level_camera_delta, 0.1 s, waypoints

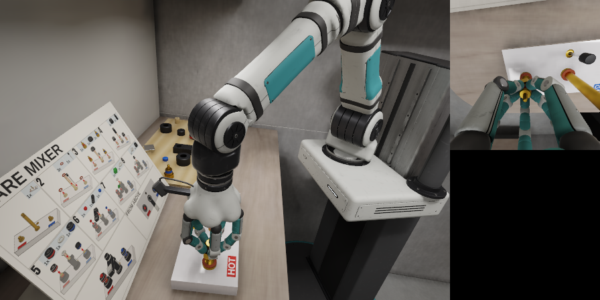R 0 410 363, 0 100 0, 89 0 45, 16, tips 0 -16 146, 16 -5 146, 10 13 146, -9 12 147, -15 -5 146. Base. Camera 501, 3 48 88, 100 -7 0

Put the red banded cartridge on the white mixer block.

R500500500500500500486t500512493i484505490m490486490r511485490l516505490 B500500500
